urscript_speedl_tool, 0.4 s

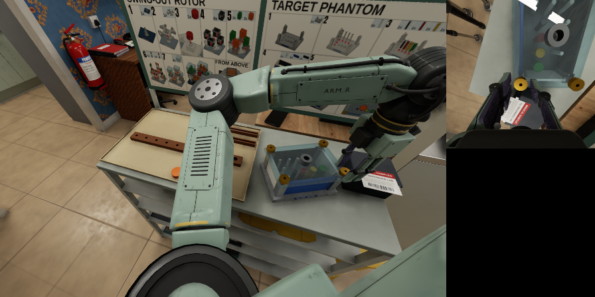R 327 365 268, 0 100 0, -14 0 99, 36. Base. Head -23 47. Camera 1346, 0 73 68, 100 0 0

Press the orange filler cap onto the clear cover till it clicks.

speedl(in_tool([0.159, 0.042, -0.079, 0.00, 0.00, -0.52]), a=5)
rq_move(146)
set_base([0.000, 0.000, 0.000])
set_head([0.00, 0.00])
